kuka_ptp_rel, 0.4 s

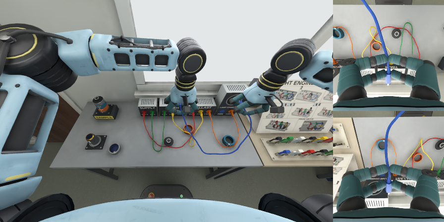R joints 123 75 -112 120 102 -95 -47, 397 -307 240, 0 0 -100, -1 100 0, 0, tips 18 -8 109, 19 9 109, -19 13 109, -19 -12 109. L joints 111 7 -99 92 111 -84 -8, 399 -57 240, 0 0 -100, 0 100 0, 0, tips 19 7 106, 19 -7 106, -19 -11 107, -19 11 106. Torso joints 680. Base. Head 0 52. Camera 128 -2 593, 62 0 -79, 0 -100 0

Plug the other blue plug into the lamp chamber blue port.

R: PTP_REL {A1 0.00, A2 -0.08, A3 0.01, A4 0.01, A5 0.02, A6 0.00, A7 0.08}
R: GRIP(0.0)
L: PTP_REL {A1 0.00, A2 0.10, A3 0.00, A4 0.10, A5 -0.01, A6 0.02, A7 -0.01}
L: GRIP(0.1)
SET_base({forward 3.9, left -17.7, turn_left 0.00})
